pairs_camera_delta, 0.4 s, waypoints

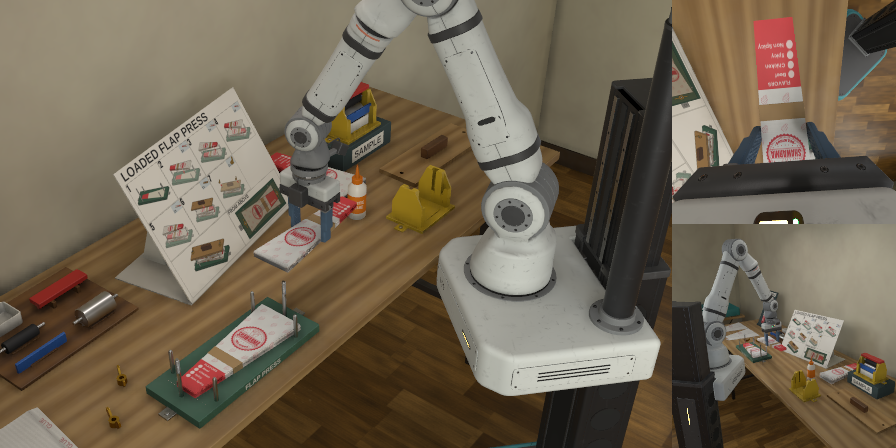R -50 8 1740, 0 82 58, 80 34 -49, 63. Base. Camera 1943, 0 -82 -57

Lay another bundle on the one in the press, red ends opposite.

position x=-94 y=+45 z=-71 rotation rx=-0.7 ry=+0.5 rz=+0.7 grip=-4 | base forward=+0 left=+0 turn_left=+0.0
